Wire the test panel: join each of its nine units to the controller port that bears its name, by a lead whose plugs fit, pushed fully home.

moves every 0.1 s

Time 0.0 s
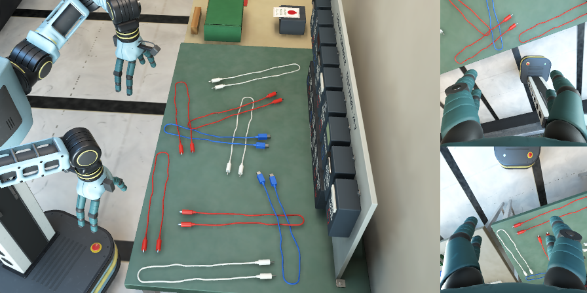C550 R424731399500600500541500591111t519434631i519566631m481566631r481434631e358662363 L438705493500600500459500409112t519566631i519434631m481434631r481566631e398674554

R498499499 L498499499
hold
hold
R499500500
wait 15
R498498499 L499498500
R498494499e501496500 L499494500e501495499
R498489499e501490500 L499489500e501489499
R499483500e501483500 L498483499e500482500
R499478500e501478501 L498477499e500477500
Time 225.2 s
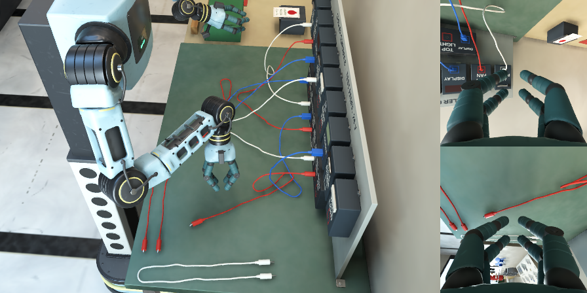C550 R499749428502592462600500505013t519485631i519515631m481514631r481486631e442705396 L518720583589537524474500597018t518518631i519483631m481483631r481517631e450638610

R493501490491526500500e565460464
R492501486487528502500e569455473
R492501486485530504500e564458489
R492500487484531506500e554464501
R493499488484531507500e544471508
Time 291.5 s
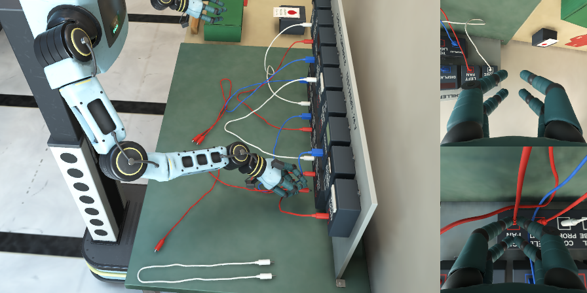C550 R554754429584553493508501600002t518493631i519511632m481507630r481494630e442695405 L499720599589538524474500596018t518518631i519483631m481483631r481517631e430638626

R501499499500499500500
R503499498
R505499497
R504499497501499500500
R503499498
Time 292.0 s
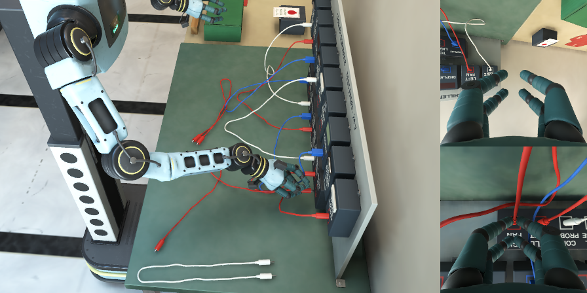C550 R556754428584553495506500600002t518493631i519511632m481507630r481494630e443694405 L499720599589538524474500596018t518518631i519483631m481483631r481517631e430638626

hold
hold
hold
hold
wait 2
R500499499
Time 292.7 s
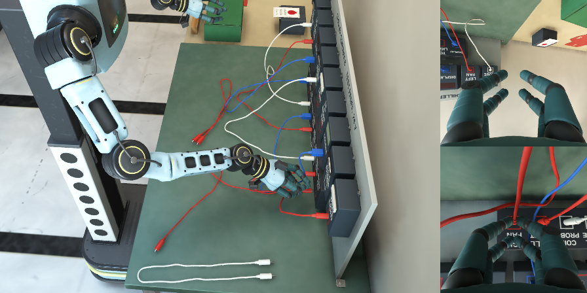C550 R556754428584553495506500600002t518493631i519511632m481507630r481494630e444694405 L499720599589538524474500596018t518518631i519483631m481483631r481517631e430638626

R502499499
R503499500500500499500
R503499500500501499500
hold
hold
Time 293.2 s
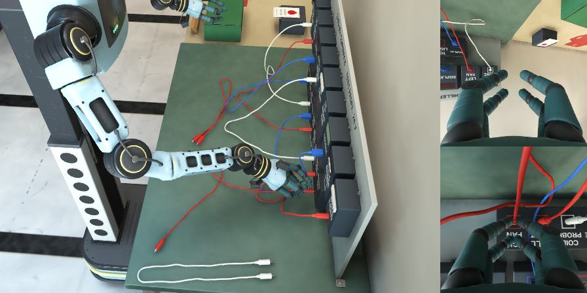C550 R557753428585553494507500600002t518493631i519511631m481507630r481494630e445694406 L499720599589538524474500596018t518518631i519483631m481483631r481517631e430638626

hold
R504499498500499500500
R508499498
R511500498
R513501498
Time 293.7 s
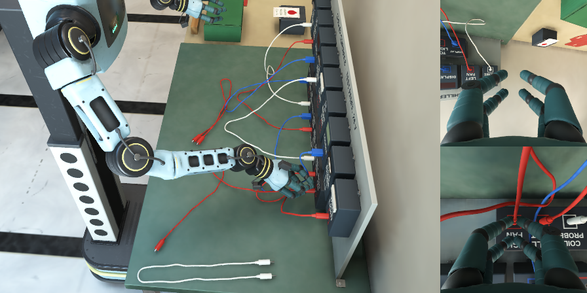C550 R559753428585553495506500600002t519493631i519512631m481507630r481494630e446694407 L498720599589537524474500597018t518518631i519483631m481483631r481517631e430638626

R514501498
R514501498
R512501498
hold
hold
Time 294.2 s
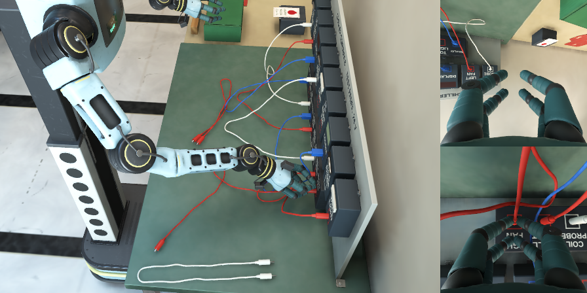C550 R560753427584554495506500600002t519493630i519512631m481507630r481494630e449693409 L497720599590537524474500597018t518518631i519483631m481483631r481517631e430638626

R511501498500500499500
hold
hold
R506501498t500505499i500491498m500495498r500505498 L504501499
R502500499m500494498r500506498
